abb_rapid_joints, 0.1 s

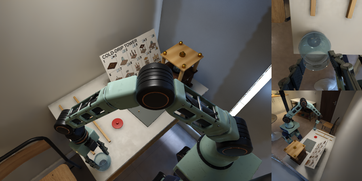R joints -40 46 5 86 5 66 23, 349 364 110, -32 -10 -94, 32 -95 0, 57. Torso joints 400. Base. Camera 79 401 914, 45 -41 -80, -67 -75 1
MoveAbsJ [-40.4,45.9,5.2,86.0,5.3,65.8,23.2], vmax, fine, tool0;
g_MoveTo 57.2;
Set_torso [399.8];
Set_base [0.0,0.0,0.0];

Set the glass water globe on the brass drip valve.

MoveAbsJ [-40.4,45.7,5.2,86.0,5.3,66.0,23.3], vmax, fine, tool0;
g_MoveTo 46.5;
Set_base [-0.1,0.2,0.0];
